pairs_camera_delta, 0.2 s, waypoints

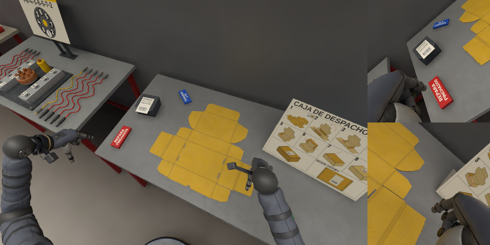R 280 217 752, 4 63 78, 45 -71 55, 72, tips 15 -12 123, 15 105 124, 6 44 74, -10 40 66, -22 39 60. L -425 107 756, 8 55 83, -45 76 -46, 71, tips 15 12 123, 15 -104 124, 6 -44 74, -10 -40 66, -21 -39 60. Base. Camera 1702, -8 -55 -83

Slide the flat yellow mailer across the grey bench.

R: position x=+5 y=-3 z=+11 grip=-2 thumb thumb_x=+0 thumb_y=+3 thumb_z=+1 index index_x=+0 index_y=-5 index_z=+1 middle middle_x=+0 middle_y=+0 middle_z=+0 ring ring_x=+0 ring_y=+0 ring_z=+0 little little_x=+1 little_y=-1 little_z=+0 | L: position x=+11 y=-2 z=+8 grip=-2 thumb thumb_x=+0 thumb_y=-3 thumb_z=+1 index index_x=+0 index_y=+1 index_z=+0 middle middle_x=+0 middle_y=+0 middle_z=+0 ring ring_x=+0 ring_y=+0 ring_z=+0 little little_x=+1 little_y=+0 little_z=+0 | base forward=+0 left=+0 turn_left=+0.0
